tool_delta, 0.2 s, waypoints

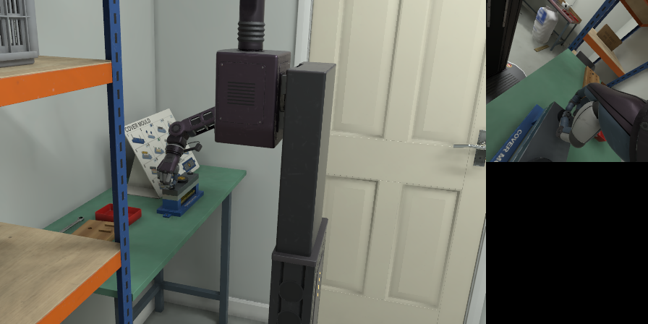R -230 570 1514, 0 100 1, -29 1 -96, 4, tips 15 27 90, 15 52 91, 5 36 62, -9 34 55, -18 33 49. Base. Camera 663, 1 30 96, 100 -4 0

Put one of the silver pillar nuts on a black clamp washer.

R501498499500500547496t500503498i500497498m500500497r500500497l501500498 B500500500
